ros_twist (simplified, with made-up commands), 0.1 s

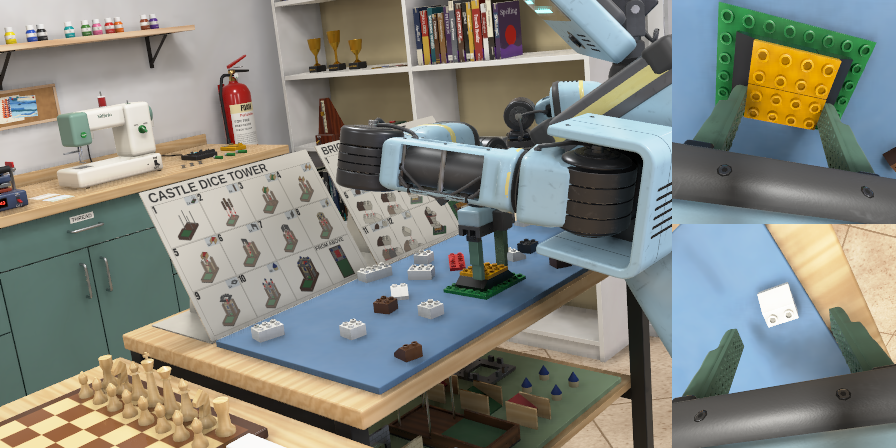R 579 -387 884, 1 -1 -100, -35 -94 0, 78. L 410 14 869, 1 0 -100, -2 -100 0, 63. Base. Camera -439 1209 1328, 70 -68 -23, -71 -69 -12

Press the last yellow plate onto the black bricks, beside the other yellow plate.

right_twist: {linear: {x: 0.000, y: 0.000, z: 0.000}, angular: {x: 0.00, y: 0.00, z: 0.00}}
right_gripper: {position: 0.078}
left_twist: {linear: {x: 0.001, y: 0.001, z: 0.050}, angular: {x: 0.00, y: 0.00, z: 0.00}}
left_gripper: {position: 0.053}
cmd_vel: {linear: {x: 0.000, y: 0.000}, angular: {z: 0.00}}
